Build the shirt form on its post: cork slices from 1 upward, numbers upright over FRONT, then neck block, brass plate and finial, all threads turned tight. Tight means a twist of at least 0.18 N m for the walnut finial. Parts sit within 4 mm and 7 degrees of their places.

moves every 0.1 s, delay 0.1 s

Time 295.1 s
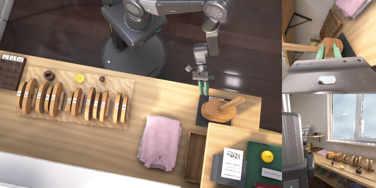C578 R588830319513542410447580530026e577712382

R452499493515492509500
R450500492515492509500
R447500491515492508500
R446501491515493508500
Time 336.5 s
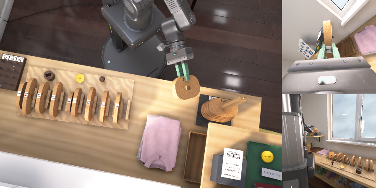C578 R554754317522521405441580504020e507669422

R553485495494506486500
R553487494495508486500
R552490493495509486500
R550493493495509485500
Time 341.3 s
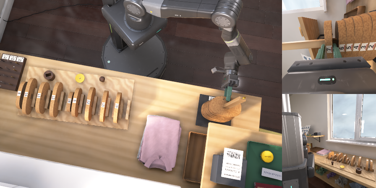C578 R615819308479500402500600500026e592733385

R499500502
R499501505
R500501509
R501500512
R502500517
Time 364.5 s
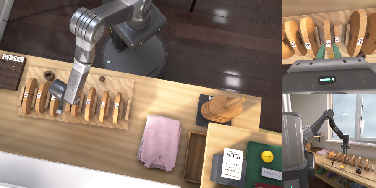C578 R414836314500600500401500513026e459707356

hold
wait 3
R502500501
R503500501
R502499500
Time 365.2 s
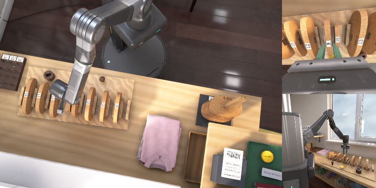C578 R415836314500600500401500513026e459707356

hold
hold
R500505501
R500510501
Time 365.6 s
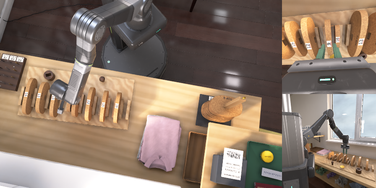C578 R415836314500600500401500513026e459707356

R500516500
R500519500
R501519501
R501514501
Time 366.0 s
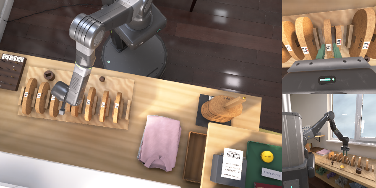C578 R414844314500600500401500513026e457712353

R501508501
R500502500
hold
R500499501500500500474
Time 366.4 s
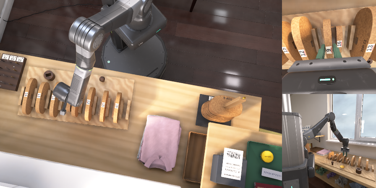C578 R415847314500600500401500513026e456714351

hold
hold
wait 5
R501493500
R501484500
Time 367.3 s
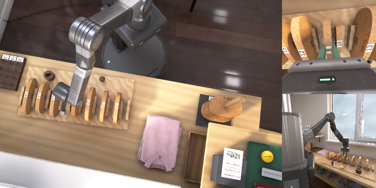C578 R414847314500600500401500513020e456714351

R501470500
R502459500499500501500
R508452496494501502500
R515451491490502502500
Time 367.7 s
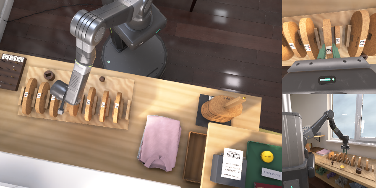C578 R415836314499600499401500513020e460707356

R523454487486504502500
R529458484483506502500
R535461483482507501500
R540463482482507499500
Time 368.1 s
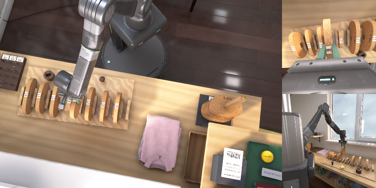C578 R426814308495597476402500521020e474689371

R543465482482506498500
R545466483482505498500
R547468484483505498500
R548469486483504497500
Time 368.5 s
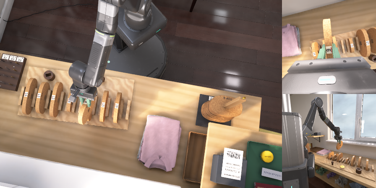C578 R442801301494589455404507528020e484681379

R549471487484503496500
R550472488484503495500
R552473489485503494500
R552473490485502494500
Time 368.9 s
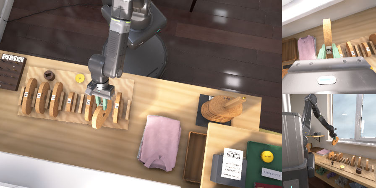C578 R463788294495576435407520530020e494675390

R553474491485502494500
R554474492486501493500
R555475493487501492500
R556475494487501491500
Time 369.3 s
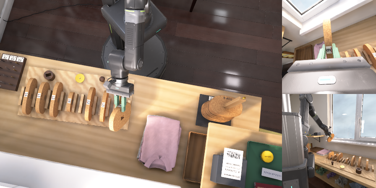C578 R485778290499560420410535528020e502672398

R557475496488501491500
R557476497488500491500
R556477498489500490500
R556478499489500489500
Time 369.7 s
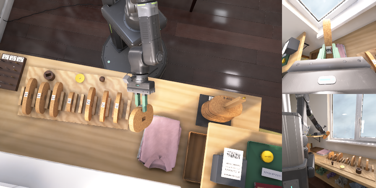C578 R509768288504544410417551522020e507671403

R556479501490500489500
R556481502490500489500
R556481503491501488500
R555482504491501488500
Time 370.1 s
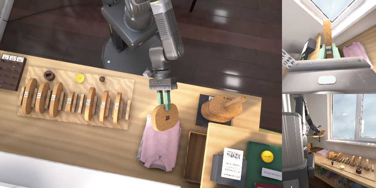C578 R533759288509529405426566514020e512671404

R555483506492502488500
R555484507492502487500
R554485508493502486500
R553487510493503486500
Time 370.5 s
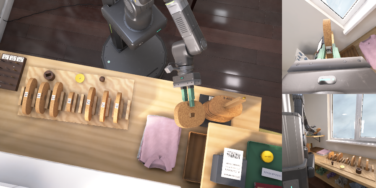C578 R557752290510516402441580507020e520673403

R553488511494504486500
R554489512494505485500
R553491514495506484500
R551493516495506484500
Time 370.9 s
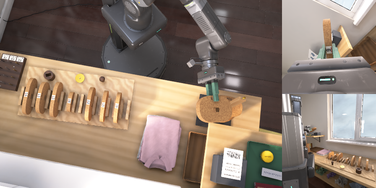C578 R583747296504504400463593502020e536677401

R549495517495507484500
R546498517496509484500
R541503517497510484500
R536507517498510485500
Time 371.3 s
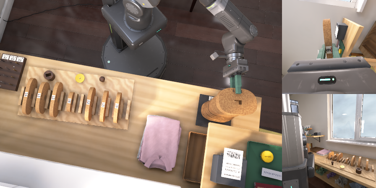C578 R604746303492499400486599500020e552684399

R527513515499509489500
R518517511500507494500
R509516506
R502512502
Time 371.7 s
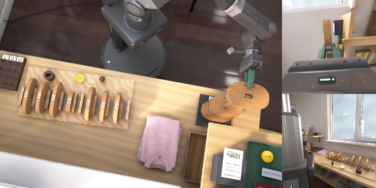C578 R615751308480500402500600500020e561690399

hold
R498501500
hold
hold
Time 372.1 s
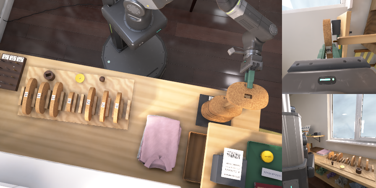C578 R616755309480500402500600500020e564692398

hold
hold
R498499501
R497498501
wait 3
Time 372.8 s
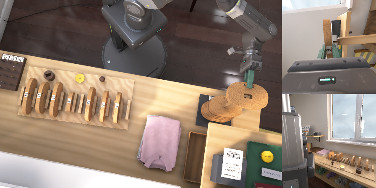C578 R616755309480500402500600500020e563692398

R498505500
R497510500
R498512500
R498512500
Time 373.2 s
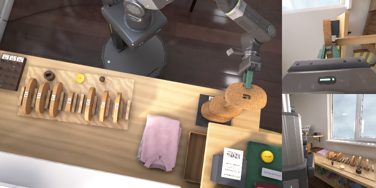C578 R615758309480500402500600500020e564693398

R499511501
R499510501
R499513500
R498518500
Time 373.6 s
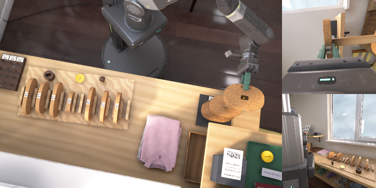C578 R615764309480500402500600500020e568696396

R498529500
R499540500
R499548500
R498550501
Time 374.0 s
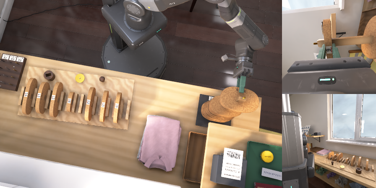C578 R615777309480500402500600500020e573702394

R498551501
R499549500
R499541500
R498531501
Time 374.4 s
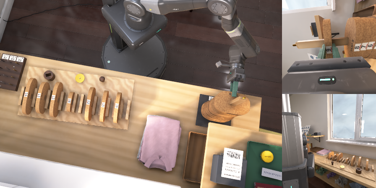C578 R615799309480500402500600500020e584716389

R498521501
R499513500501500500510
R499506500500500500506
hold
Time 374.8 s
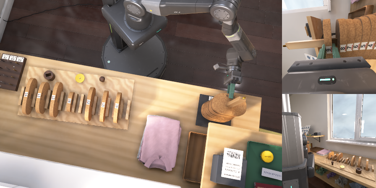C578 R615808309480500402500600500020e588724387

hold
hold
hold
hold
hold
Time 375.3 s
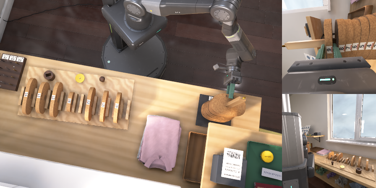C578 R615809309480500402500600500027e588724387

R499499502
R499500504
R500500508
R501500513
R502500517
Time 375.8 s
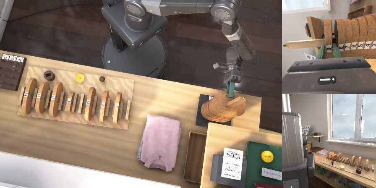C578 R616809311480500402500600500026e589724388

R503500520501500500500
R502500520502496503500
R499500518503493506500
R495501515505490509500
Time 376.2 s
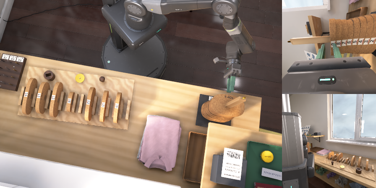C578 R617809319484501401497600502026e590723393

R493501512506488510500
R489502509507488511500
R486502507508488512500
R482502505508488512500
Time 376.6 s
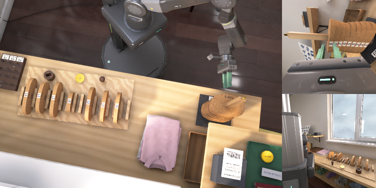C578 R613810324502511401477597510026e585714397

R478502504509488512500
R475502503509489512500
R472502501509490512500
R469502500510490512500
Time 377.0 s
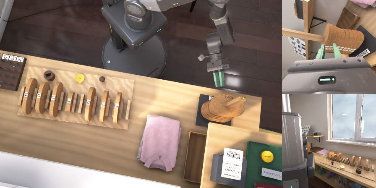C578 R605811326514523404460590516026e579707396

R465502498511490512500
R460502496511490511500
R457502495511491511500
R452502494512492511500
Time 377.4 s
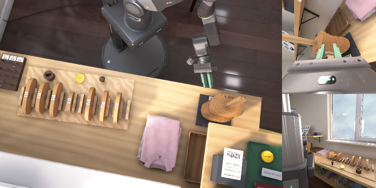C578 R589813324523541412442579522026e567697392

R449502493512493511500
R446502491512494510500
R446501491512494509500
R446501491511495508500
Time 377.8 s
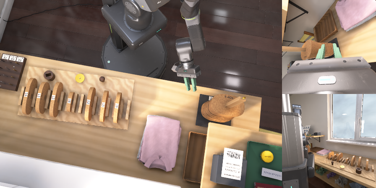C578 R567814321524560424428564528026e549688387

R446502491510496508500
R446502490510497507500
R446502489510497507500
R446503490510497507500
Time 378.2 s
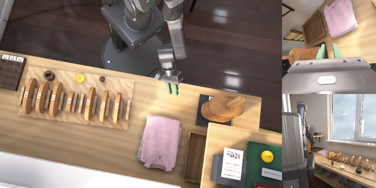C578 R541815316520575437419549532026e528682382

R446504490510497507500
R446504490510496507500
R446505491510496507500
R445507492511495507500
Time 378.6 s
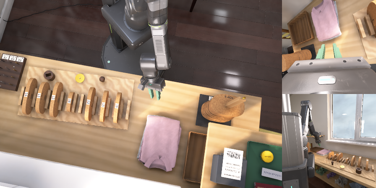C578 R518816311516586451413535533026e515681378

R445509492512494508500
R445510493512493508500
R447510494513493508500
R451511494514492508500
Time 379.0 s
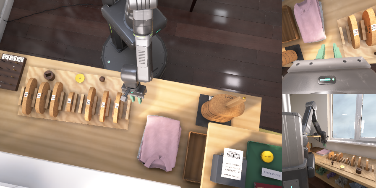C578 R497820308511594466407522530026e506683373

R456513496514491508500
R461515498514490508500
R467516499514491507500
R476519500512493505500
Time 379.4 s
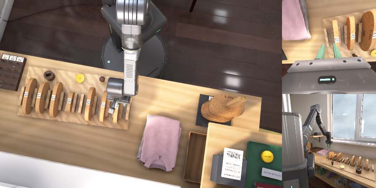C578 R478826306504599488402506519026e498690363

R483520501509495503500
R491518501505498502500
R497514501
R501507501
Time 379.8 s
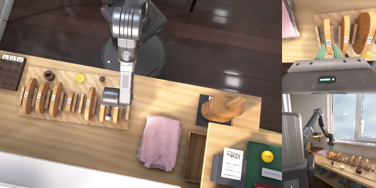C578 R472834306500600500401500514026e494698353

R501501501500500500500
hold
hold
R500500501
hold
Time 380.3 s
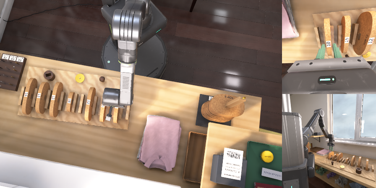C578 R472835306500600501401500514026e494699352

R501500502
R502500502
hold
hold
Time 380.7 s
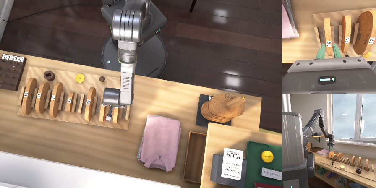C578 R473835306500600500401500514026e494699352

R500499501
hold
R500502501
R500507502
R500512502
R500518501
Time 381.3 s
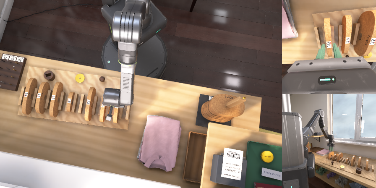C578 R472838307500600500401500514026e494700351

R500519501
R501516501
R501510501
hold
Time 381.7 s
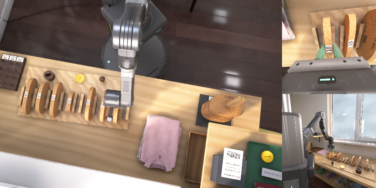C578 R473845306500600501401500514026e493705346

R500500501
R500499501500500500474
hold
hold
hold
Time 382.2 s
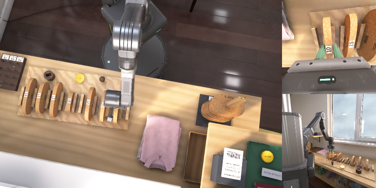C578 R473846306500600501401500514024e493706345

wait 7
R500498501
hold
hold
hold
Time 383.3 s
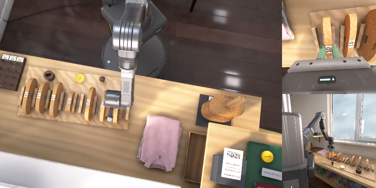C578 R472846306500600501401500514020e493706346

R500493501
R501485501499500500500
R501472501
R503464500497501500500
R507466497492505498500
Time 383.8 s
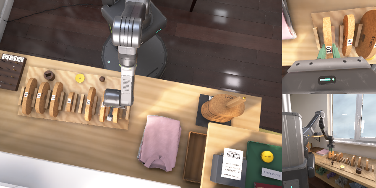C578 R473839306500600500401500514020e494701350

R513472493487508496500
R518474490484509495500
R522473489483509495500
R525471489483508495500
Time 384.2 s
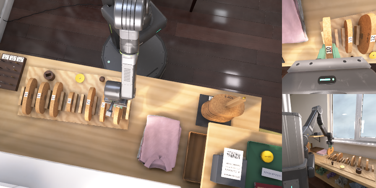C578 R479825303505598479403510524020e497689363

R527470489483507495500
R529469489483507495500
R530468489482507494500
R533467489482507494500
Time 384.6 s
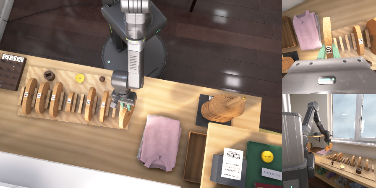C578 R489814298507590458407522530020e502683372

R534466490483506494500
R537466491483506493500
R538466492483506492500
R540465492483506492500
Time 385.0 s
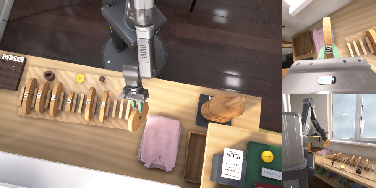C578 R506798293510573432414541531020e509677385

R542464492484505492500
R543464494484505491500
R544465495484506490500
R546465497485506489500
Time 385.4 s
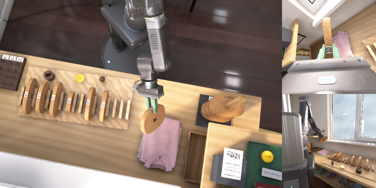C578 R521786290511556418422556527020e513675391

R547466498485506489500
R547467500486506488500
R547469502486506488500
R547470503487506487500
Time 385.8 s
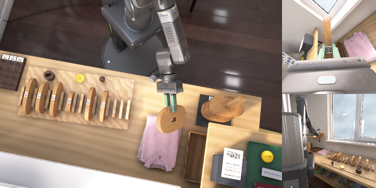C578 R541771289510535407435573520020e519674396

R548472505488506487500
R548474507488507486500
R548476508489508486500
R548477510490508486500
